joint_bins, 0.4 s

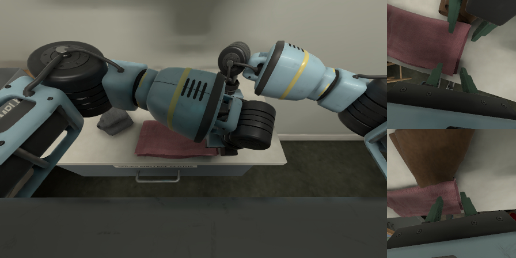R joints 108 25 -83 89 -85 89 -115, 493 -73 832, -24 15 -96, -4 -99 -15, 42. L joints 119 -5 -100 101 73 -95 110, 403 -71 834, 29 17 -94, 7 -99 -16, 42. Torso joints 364. Base. Head 0 58. Camera 198 0 1251, 53 0 -85, 0 -100 0

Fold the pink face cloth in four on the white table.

125 123 123 119 122 128 123 98 121 132 123 132 118 137 129 98 128 128 128 128 128 128
